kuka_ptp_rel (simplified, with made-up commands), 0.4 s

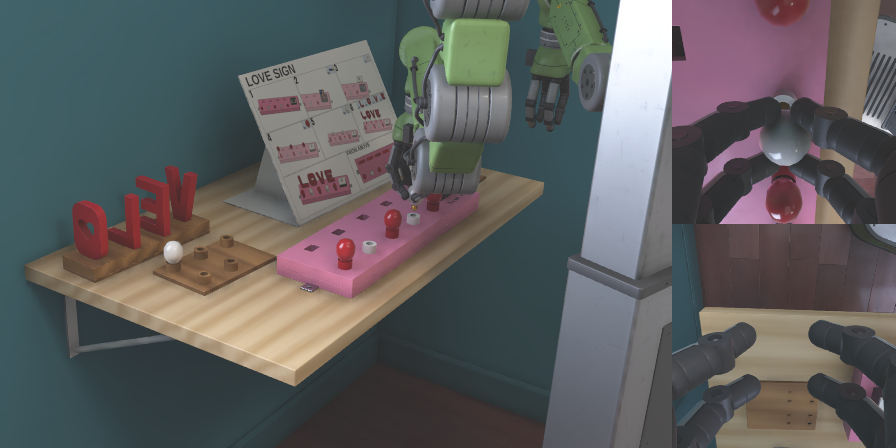R joints 33 -23 79 59 116 153 -28, 405 -408 175, 0 0 -100, -35 94 0, 30, tips 18 -23 146, 18 23 147, -18 23 146, -18 -23 147. L joints -38 3 30 81 118 151 171, 414 -64 97, 0 0 -100, -96 -26 0, 5, tips 19 11 146, 18 -10 146, -18 -10 146, -18 11 146. Torso joints 764. Base. Camera -723 1114 732, 69 -60 -40, -64 -76 4

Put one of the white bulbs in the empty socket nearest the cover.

R: GRIP(29.8)
L: PTP_REL {A1 -0.02, A2 3.65, A3 -9.48, A4 4.55, A5 2.68, A6 -3.38, A7 1.75}
L: GRIP(0.0)
